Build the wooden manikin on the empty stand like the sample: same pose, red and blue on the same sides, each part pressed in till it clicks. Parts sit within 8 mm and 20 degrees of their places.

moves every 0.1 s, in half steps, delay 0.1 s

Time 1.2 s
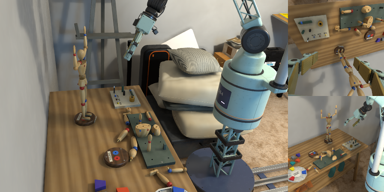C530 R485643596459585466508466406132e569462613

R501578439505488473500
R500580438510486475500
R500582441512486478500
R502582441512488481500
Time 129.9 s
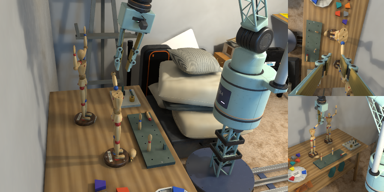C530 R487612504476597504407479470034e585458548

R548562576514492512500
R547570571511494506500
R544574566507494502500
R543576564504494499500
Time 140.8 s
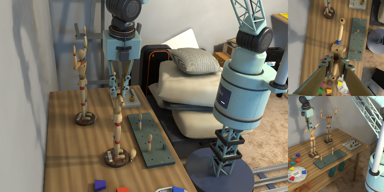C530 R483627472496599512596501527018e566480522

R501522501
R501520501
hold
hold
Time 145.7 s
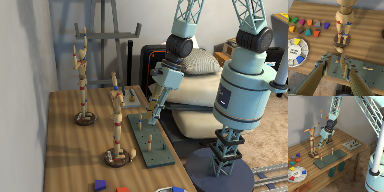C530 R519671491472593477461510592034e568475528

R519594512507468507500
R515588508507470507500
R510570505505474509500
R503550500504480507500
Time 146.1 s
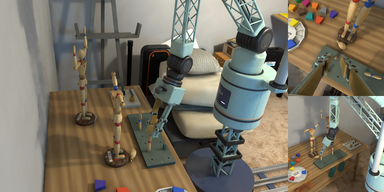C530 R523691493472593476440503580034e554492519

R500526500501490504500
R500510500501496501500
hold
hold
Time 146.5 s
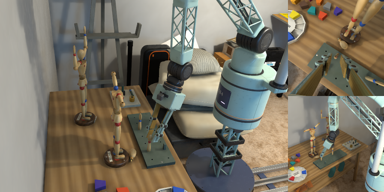C530 R523696493471592475434500575034e549500515

R494516497
R492532494
R489546491
R492546491
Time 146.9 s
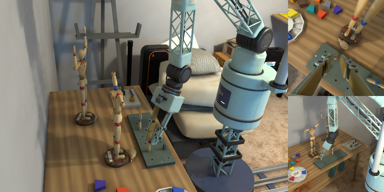C530 R522700492471592475434500575034e547503514

R493542493
R495536494
R497520497
hold
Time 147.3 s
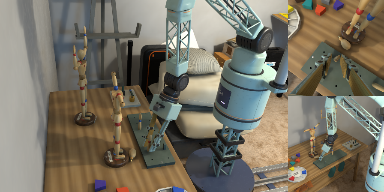C530 R521709491471593475434500575034e542512510

hold
R500500500
R500500500500500500466
R500500500
hold
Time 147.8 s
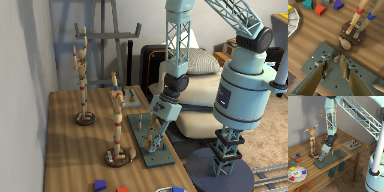C530 R520709491471592475434500575034e542513510

hold
hold
hold
hold
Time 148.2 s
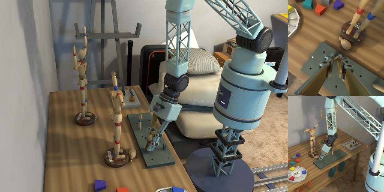C530 R520709491471592475434500575014e542513510

hold
R500482500
R500464500
R500446500497506497500
R496436496497510494500
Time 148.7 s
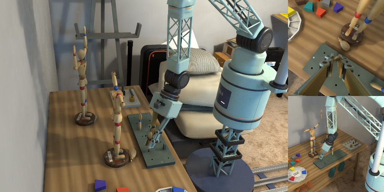C530 R521704491471592475435500576013e544509511

R491416490496516493500
R485402484495520491500
R480398478495522491500
R476400474496524493500
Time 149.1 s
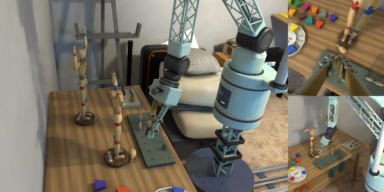C530 R518685488472593475446506584013e554492518

R474400469496524493500
R473400468495524494500
R470402468496524496500
R467404465497524497500
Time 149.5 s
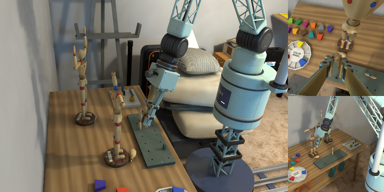C530 R513663482473594477463511592013e569476526

R467408465500526497500
R466410466500526497500
R465410465499528499500
R463408460500530500500
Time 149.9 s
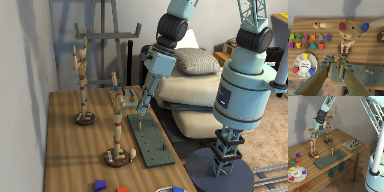C530 R506643474472594483482512598013e581467530

R462408459503532500500
R462412459504534502500
R463422460504536504500
R465430462505536506500
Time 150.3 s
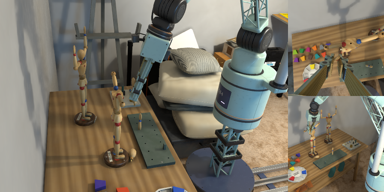C530 R498623465470595492507510599013e588463531

R467442465508536506500
R470456468508536506500
R474474472510536507500
R477490478510532507500
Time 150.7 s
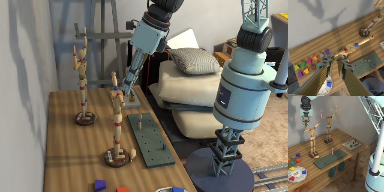C530 R492611458467594506534506594013e589465524

R484508485511526506500
R492520491511520503500
R496520496507512502500
hold
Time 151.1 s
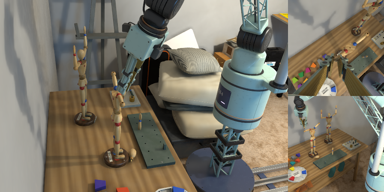C530 R489612455467593519550500586013e585472515

hold
hold
R501508499
R499516499
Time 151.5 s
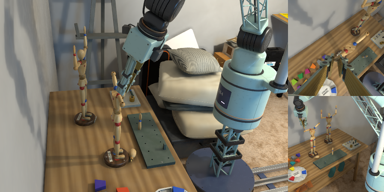C530 R489613455467592519551500586013e585473513

R499520499
R500518500
R501514499
R501514499
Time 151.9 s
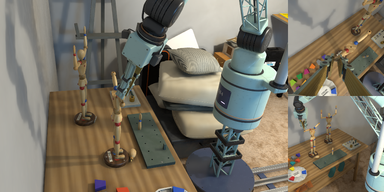C530 R489617455467592520551500586013e584475512

R500516500
R500518500
R499518501
R499520501
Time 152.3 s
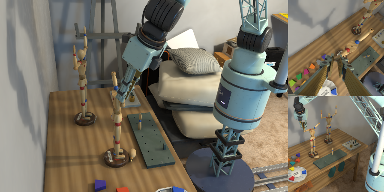C530 R489620455467592519551500586013e583476511

R497524503
R498526504
hold
hold
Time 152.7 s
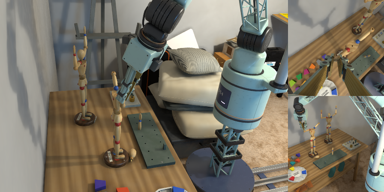C530 R489620454467592519551500586014e583476510

R497524506
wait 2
R498514504
R500504503
R501498501
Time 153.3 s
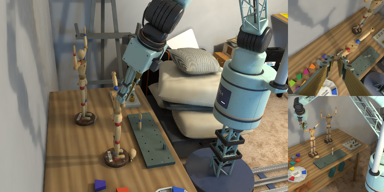C530 R489621454467592519551500586014e583476511

R501496499
R501496499
hold
hold
R501496499500498500517
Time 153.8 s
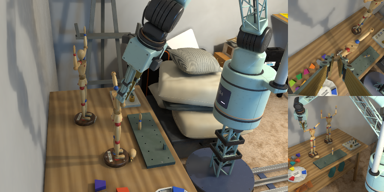C530 R489620455467592519551500586013e583476511

hold
hold
hold
hold
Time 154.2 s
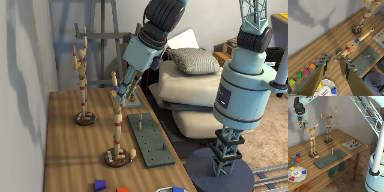C530 R490620454467592519550500586031e583475511

hold
hold
hold
R504482496
R509460495500500500503
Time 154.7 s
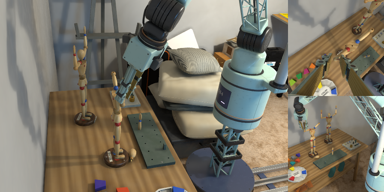C530 R490619454467592519550500586031e583476511

R513438493
R514430492
R516426491
R516424491
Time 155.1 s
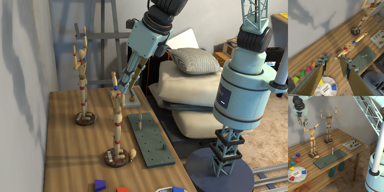C530 R492606453467592519550501587034e588471514

R519418494496494501500
R521414497489488502500
R526414511484480504500
R532430525483472505500
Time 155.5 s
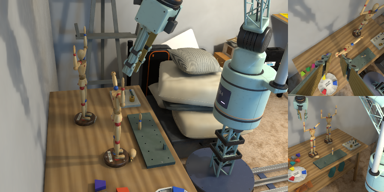C530 R497587452464593511544506589034e596463522

R532460544484468504500
R525486542489476502500
R510500520
R501502501500498497500
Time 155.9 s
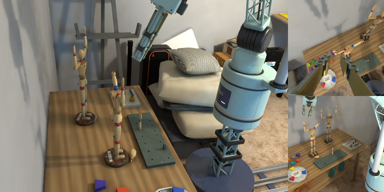C530 R503580460460591494526517595034e608451540

hold
R499500501
R500504503
R502514514503502497500
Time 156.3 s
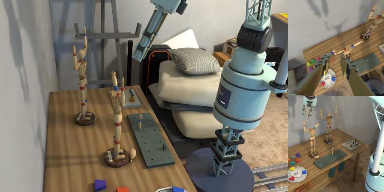C530 R503580459461592495526516595034e608451541

R502526531504504496500
R504540548506506495500
R503550562507506493500
R504556570509506492500
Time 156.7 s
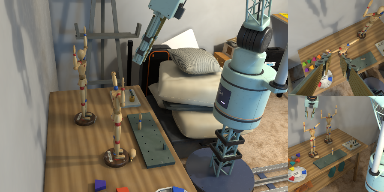C530 R503587467464593499529512595034e607451542

R506560568510508491500
R507560570510508488500
R507560570510508488500
R506560568510508491500
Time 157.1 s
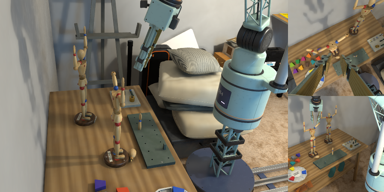C530 R504600483471595506534504594034e602452542

R507564564510508491500
R509566563512508489500
R507568564510508488500
R507566558508506488500
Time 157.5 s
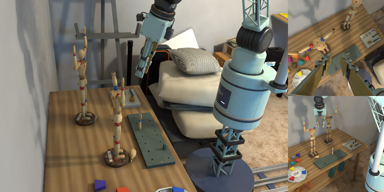C530 R506614497479597514540495592034e595455541

R509568560503502489500
R509570557495496491500
R509572554488492492500
R508574550483490496500
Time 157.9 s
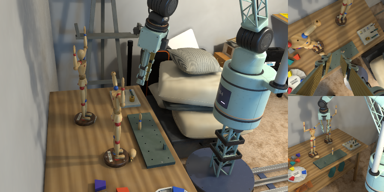C530 R508629509486598513539493592034e586459542

R508576547480488502500
R511576544479486506500
R511576542481484509500
R510574537485482514500
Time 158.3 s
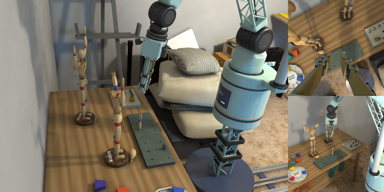C530 R509646520484599498530507595034e578461549

R507568531489482515500
R509548516494486511500
R507526505498492507500
R503512506501496504500
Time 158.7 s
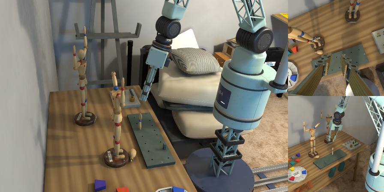C530 R511660525476596488517516597034e568466551

R498512513504498504500
R500516508504496504500
R503514506503496503500
R501514507501496504500
